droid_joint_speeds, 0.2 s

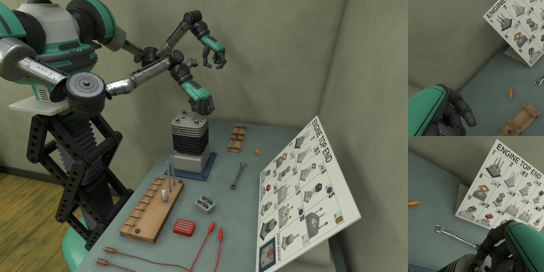R joints 60 -2 -72 76 17 -95 82, 506 102 211, 1 0 -100, 96 -29 1, 1, tips 16 36 106, 19 59 109, 6 45 63, -10 43 56, -22 42 51. L joints 31 42 -6 110 47 -93 9, 503 304 335, 0 0 -100, -98 18 0, 10, tips 18 -29 106, 17 -64 108, 6 -43 74, -10 -40 66, -22 -39 59. Torso joints 387. Base. Camera 747 -676 582, -25 83 -49, 96 28 -1

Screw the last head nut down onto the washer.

[0.03, 0.02, -0.04, 0.01, 0.05, 0.01, 0.03, 0.97, -0.001, -0.007, 0.000, 0.001, 0.014, 0.001, 0.000, 0.000, 0.000, 0.000, 0.000, 0.000, 0.000, 0.000, 0.000, -0.02, 0.00, 0.01, 0.00, 0.00, 0.02, 0.00, 0.90, 0.000, 0.000, 0.000, 0.000, 0.000, 0.000, 0.000, 0.000, 0.000, 0.000, 0.000, 0.000, 0.000, 0.000, 0.000, 0.006, 0.000, 0.000, 0.00]
